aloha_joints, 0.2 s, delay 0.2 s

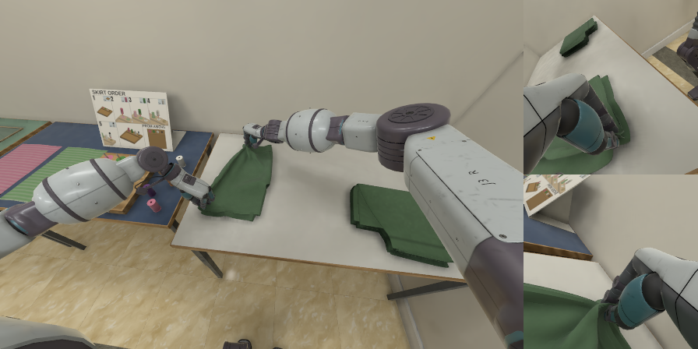R joints 105 11 -115 63 -134 9 -126, 919 157 60, 25 24 -94, 68 65 34, 0, tips 18 46 154, 31 61 154, 5 62 153. L joints 46 64 -38 112 95 -67 -61, 530 283 51, 0 0 -100, 0 100 0, 0, tips 18 -44 154, 26 -61 154, 6 -61 154. Torso joints 482. Base. Camera 192 9 662, 65 7 -76, 11 -99 0
[0.799, 1.114, -0.668, 1.952, 1.654, -1.176, -1.068, 0.00, 0.018, -0.044, 0.154, 0.026, -0.061, 0.154, 0.006, -0.061, 0.154, 1.832, 0.198, -2.013, 1.096, -2.341, 0.156, -2.200, 0.00, 0.018, 0.046, 0.154, 0.031, 0.061, 0.154, 0.005, 0.062, 0.153, 0.482, 0.000, 0.000, 0.000]

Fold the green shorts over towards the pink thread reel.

[0.799, 1.115, -0.669, 1.954, 1.652, -1.177, -1.064, 0.00, 0.024, -0.076, 0.142, 0.029, -0.043, 0.146, 0.007, -0.055, 0.150, 1.836, 0.241, -2.017, 1.124, -2.347, 0.143, -2.208, 0.00, 0.025, 0.075, 0.142, 0.028, 0.043, 0.146, 0.006, 0.055, 0.150, 0.482, 0.000, 0.000, 0.000]
